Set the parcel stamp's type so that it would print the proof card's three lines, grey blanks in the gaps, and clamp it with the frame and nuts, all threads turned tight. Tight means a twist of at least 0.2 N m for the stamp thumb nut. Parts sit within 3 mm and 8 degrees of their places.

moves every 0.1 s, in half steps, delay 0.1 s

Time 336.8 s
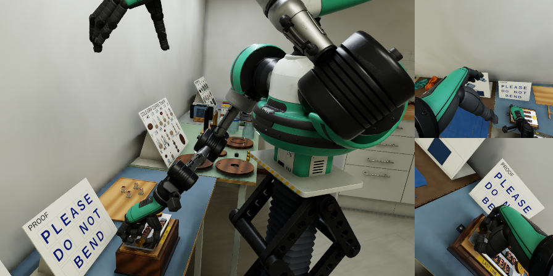C518 R462629425499600501400500493016t520526606i517569608m506544574r490540566l479539560e506586510 L463501396489594533594499533096t515512623i521394624m504394625r487393622l472396602e539507340

Rt499502500i500497500
Rt500505500i500495500
Ri501495500
Ri501495500
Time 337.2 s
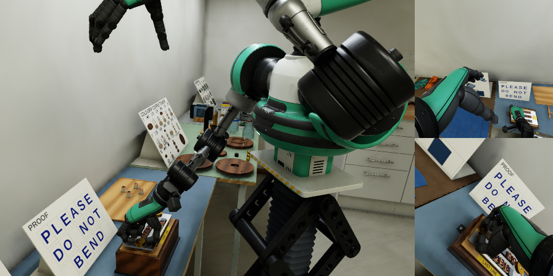C518 R462629425500600501400500493013t517527606i517567608m506544574r490540566l479539560e506586510 L463501396489594533594499533096t515512623i521394624m504394625r487393622l472396602e539507340

Rt500497500i501495500
R500500500t500502498i500496498l500500499
Rt501512494i502489493m500500497r500500497l500500498
Rt502522490i503483489l501500497
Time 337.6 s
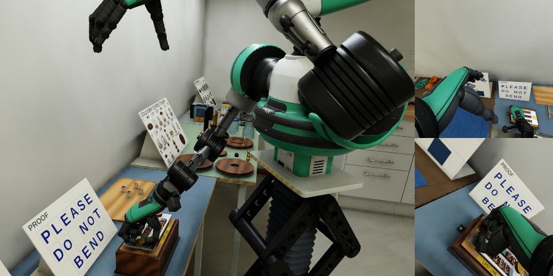C518 R462629425500600501400500493011t517528606i518562607m506544574r490540566l479539559e506586510 L463501396490594533594499533096t515512623i521394624m504394625r487393622l472396602e539507340

Ri504482489m500500497r500500497
Rt501518492i502483491m500500497r500500497l501501497
R500500497500502500500t501516493i501485492m500500497r500500497
R501500498500514500500t501511495i501488494m500500497r500500497l500500498
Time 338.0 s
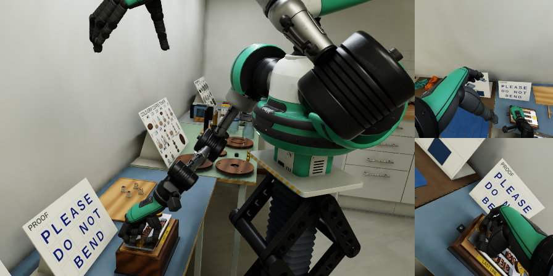C518 R462629425500600501400500493009t518529607i520563608m506544569r490540562l479539556e507586510 L463501396489594533594499533096t515512623i521394624m504394625r487393622l472396602e539507340

R502500497500526500500t501513494i499487493m500500497r500500497l500500498e504504473
R502500497500532500500t502515492i499484491m500500497l500500498
R501500498500534500500t504518491i502482490m500500497r500501497l500501498
R501502498500534500500t504520489i504481488m500500497l500501498
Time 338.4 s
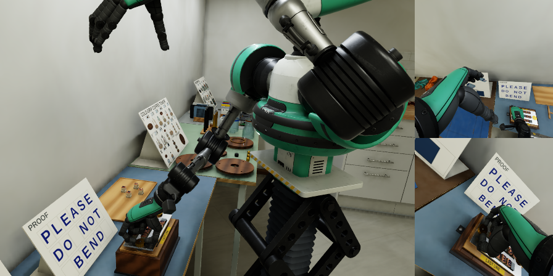C518 R462629425500600501400500509009t516530607i518563608m506544566r490540559l479540553e508587505 L463501396490594533594499533096t515512623i521394624m504394625r487393622l472396602e539507340

R501502498500532500500t505522488i505479487m500501498
R501502498501524498500t505523487i505478486m500501498r499501499l500501499
R500502500501516498500
R500502500500514500500r500501499l500501499
